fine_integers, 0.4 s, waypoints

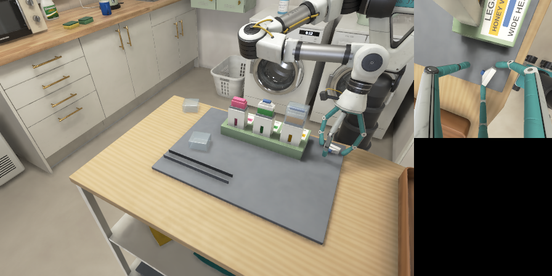R 433 -65 30, 21 -4 -98, -96 20 -21, 72, tips 0 -43 199, 36 21 200, -37 21 200. Base. Camera 1164 -42 601, -63 -44 -64, -56 83 -3
43334,-6486,2990,-18939,23218,-2500,7198,0,-4266,19916,3649,2122,19951,-3652,2131,19953,0,0,0

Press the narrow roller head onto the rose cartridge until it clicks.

43304,-6480,2801,-18912,23241,-2459,6120,0,-3593,19917,3252,1891,19945,-3252,1810,19949,0,8,1
